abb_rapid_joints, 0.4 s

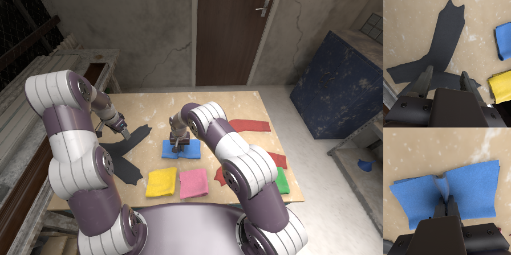R joints -31 51 25 67 0 37 31, 469 57 838, 0 0 -100, 0 -100 0, 9. L joints 20 40 1 101 3 34 -53, 480 336 959, 8 -1 -100, -49 -87 -4, 62. Torso joints 730. Base. Head 0 52. Camera 18 2 1599, 62 0 -79, 0 -100 0
T_ROB_R: MoveAbsJ [-31.0,51.1,24.9,67.0,0.0,37.1,30.9], vmax, fine, tool0;
T_ROB_R: g_MoveTo 8.7;
T_ROB_L: MoveAbsJ [20.2,40.0,0.5,101.3,3.4,33.8,-52.8], vmax, fine, tool0;
T_ROB_L: g_MoveTo 61.9;
Set_torso [730.3];
Set_base [0.0,0.0,0.0];
Set_head [0.0,51.9];

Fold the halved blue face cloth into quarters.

T_ROB_R: MoveAbsJ [-30.9,49.8,24.9,67.8,0.1,37.9,30.8], vmax, fine, tool0;
T_ROB_R: g_MoveTo 4.1;
T_ROB_L: MoveAbsJ [20.2,39.9,0.5,101.3,3.4,33.8,-52.8], vmax, fine, tool0;
